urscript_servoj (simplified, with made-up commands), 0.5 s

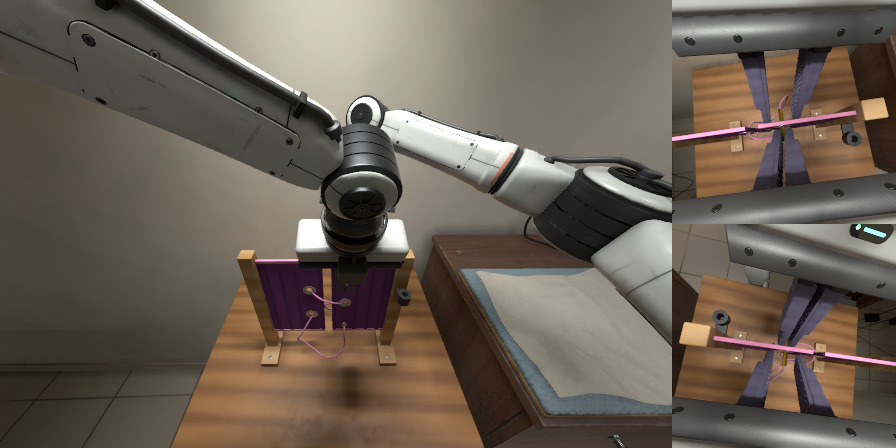R joints 95 11 -81 64 112 -105 -123, 461 -19 1060, -33 13 -93, 0 99 14, 32. L joints 139 2 -120 107 114 -57 90, 420 -18 1058, 34 1 -94, 0 -100 0, 5. Torso joints 388. Base. Head 0 35. Camera 158 0 1374, 82 0 -58, 0 -100 0
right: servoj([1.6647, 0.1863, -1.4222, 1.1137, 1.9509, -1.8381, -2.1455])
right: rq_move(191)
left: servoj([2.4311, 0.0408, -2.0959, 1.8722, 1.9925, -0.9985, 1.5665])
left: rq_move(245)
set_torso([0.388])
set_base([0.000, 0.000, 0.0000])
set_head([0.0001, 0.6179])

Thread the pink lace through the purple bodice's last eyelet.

right: servoj([1.6760, 0.1726, -1.4162, 1.0779, 1.9517, -1.8551, -2.1614])
left: servoj([2.4506, 0.0421, -2.0817, 1.9140, 1.9918, -0.9931, 1.6051])
left: rq_move(254)
